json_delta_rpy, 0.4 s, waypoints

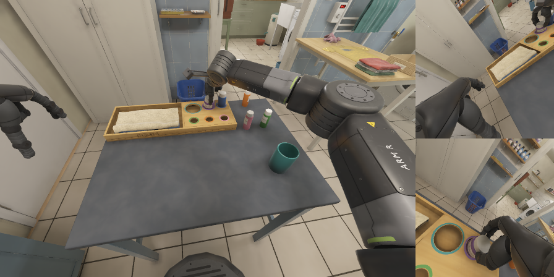R 733 -119 76, 10 -1 -99, 99 -4 10, 34, tips 16 21 124, 24 71 125, 6 70 126, -11 43 56, -22 42 51. L 457 300 202, 0 0 -100, -100 0 0, 96, tips 15 12 123, 23 -105 124, 6 -106 126, -10 -40 66, -21 -39 60. Base. Head -9 37. Camera 170 -12 448, 66 -12 -74, -15 -99 3

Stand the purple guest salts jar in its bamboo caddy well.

{"right": {"position": {"x": 0.0, "y": -0.4, "z": -0.1}, "grip": 0.42, "thumb": {"thumb_x": 0.1, "thumb_y": -3.2, "thumb_z": 0.2}, "index": {"index_x": 0.3, "index_y": 3.1, "index_z": 0.2}, "middle": {"middle_x": 0.1, "middle_y": 2.5, "middle_z": 0.3}, "ring": {"ring_x": -0.2, "ring_y": 0.2, "ring_z": -0.1}, "little": {"little_x": 0.3, "little_y": 0.0, "little_z": -0.1}}, "left": {"position": {"x": 0.1, "y": 0.0, "z": -0.1}, "thumb": {"thumb_x": -0.1, "thumb_y": 0.3, "thumb_z": 0.4}, "index": {"index_x": -0.1, "index_y": -0.6, "index_z": 1.0}, "middle": {"middle_x": -0.1, "middle_y": -0.2, "middle_z": 0.0}, "ring": {"ring_x": 0.0, "ring_y": -0.1, "ring_z": -0.1}, "little": {"little_x": 0.2, "little_y": 0.1, "little_z": 0.1}}}
